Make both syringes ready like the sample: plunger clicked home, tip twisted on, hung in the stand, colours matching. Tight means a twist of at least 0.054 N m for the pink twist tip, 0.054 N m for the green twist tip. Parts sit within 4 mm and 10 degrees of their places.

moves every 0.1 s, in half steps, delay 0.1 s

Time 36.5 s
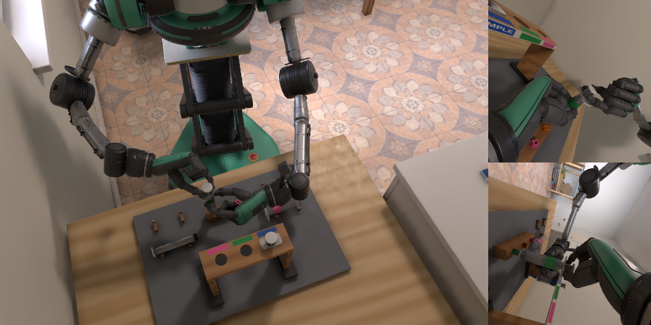C559 R468710355570537439567492573004t514535624i517562625m507545563r490543556l479538554e369706429 L470722352408516537538502593008t515468624i515433625m506456566r490459559l480462554e530710440

Lt500501500i500498500
Lt500501500i500498500
Lt500502500i500497500
Lt500508500i500496500m500500503r500500502l500500502
Li500498500m500500506l500500503
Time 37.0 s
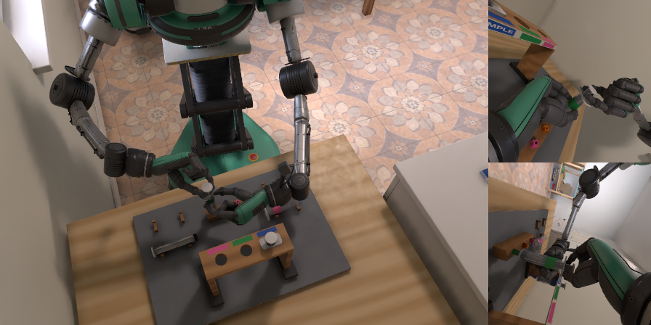C559 R468710355571537439567492574004t514535624i517562625m507545563r490543556l479538554e369706429 L470722352408516537538502593013t516471624i515430625m506456566r490459559l480462554e530710440

Lm500500506r499499504
Lm500500505r499500504
R500498500 L506498499m500500502r500499503l500500502
R500494500 L518494497m500500502r500500502
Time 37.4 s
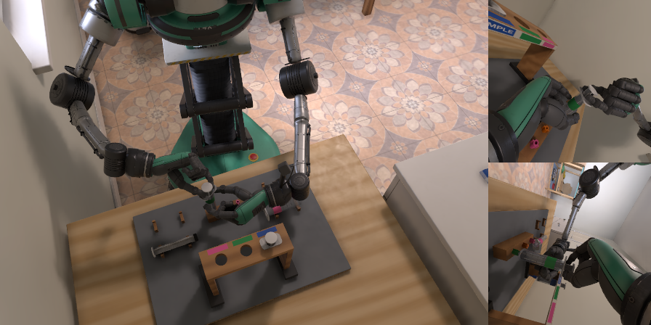C559 R468710355571537439567492574004t514535624i517562625m507545563r490543556l479538554e369706429 L470722352408516537538502593020t516478624i515428625m506457573r490459563l479462557e530710440

R500482500 L529488495501500498500t499500500r500500502
R501466498 L538482497504498495500l500499501
R500454500501500498500 L547472502509496492500r500501501
R500450500505498494500 L555460511516492487500r500501501l500499501
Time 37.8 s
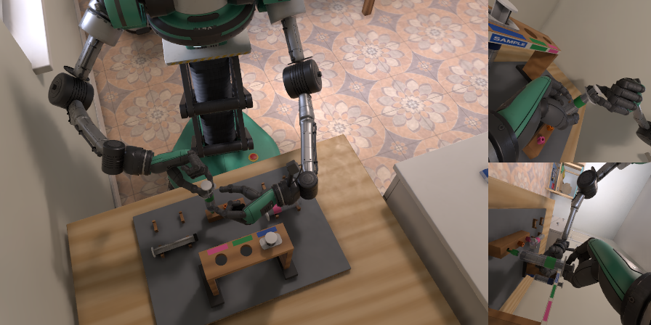C559 R468706354570537439567492573004t514534624i517562625m507545563r490543556l479538554e369705428 L476720351408517536537499593021t515478624i515428625m506457574r490459565l479461559e532709440

R498450496510498485500 L558446521522488479500
R496454489517498475500 L562436529530484472500
R492458484523498465500e518512497 L563428533533482468500e596464530
R492460481529498457500 L564426536535482466500
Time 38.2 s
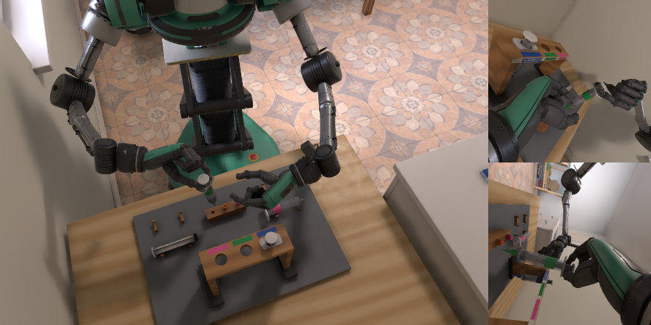C559 R468696353575533443565478573004t514534624i517562625m507545563r490543556l479538554e371704426 L488709355408525531526478594021t515478624i515428625m506457574r490460566l478461560e546708446

R491462480533498452500 L559426532536480465500
R493464479534498451500 L551428526537480466500
R493468479536498449500 L542430515537480466500
R498472480536498449500 L531432507537482466500
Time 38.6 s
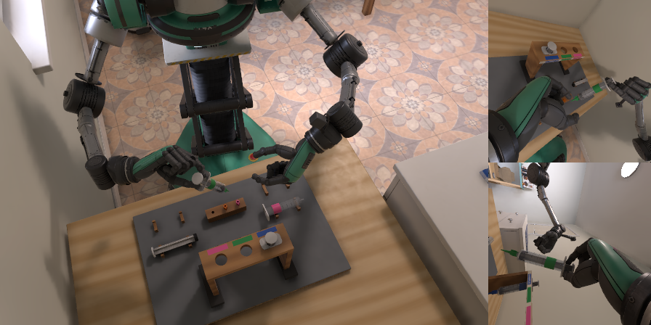C559 R467688349585519451550442564004t514534624i517562625m507545563r490543556l479538554e377709426 L500695361412540526504452587021t515478624i515428625m506457574r490460566l478461560e561696449

R501476483536498449500e567542512 L524434499537482466500
R505484484534498451500e582548516 L517436495537482466500
R510490485534498451500e591546521 L512440492535482466500
R513494487534498451500e588540524 L503448490531484468500
